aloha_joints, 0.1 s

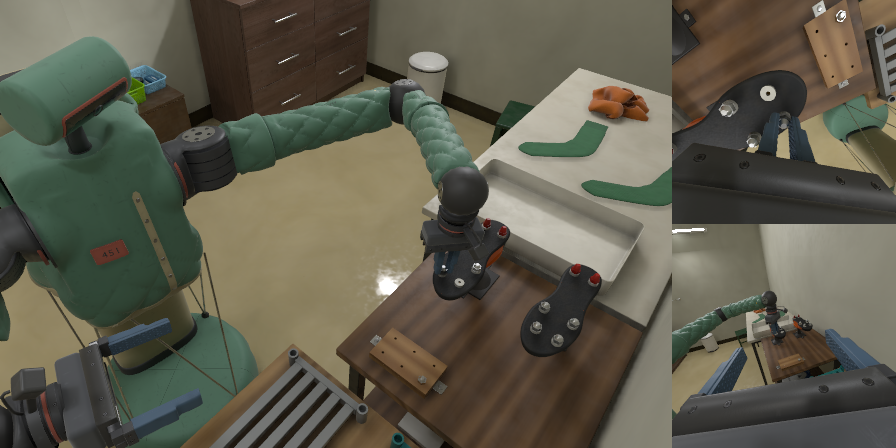R joints 53 35 -17 126 -80 60 -11, 620 -82 406, 17 98 -7, 98 -17 9, 110. L joints 99 76 -85 116 -82 101 6, 634 470 172, 0 0 -100, -57 -82 0, 15. Torso joints 483. Camera 969 -133 928, -54 48 -70, 66 75 1
[1.735, 1.331, -1.490, 2.027, -1.435, 1.765, 0.109, 0.14, 0.928, 0.604, -0.293, 2.207, -1.404, 1.056, -0.186, 1.00, 0.483]

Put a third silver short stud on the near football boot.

[1.707, 1.328, -1.459, 2.025, -1.438, 1.770, -0.387, 0.06, 0.928, 0.603, -0.294, 2.206, -1.403, 1.056, -0.186, 1.00, 0.483]
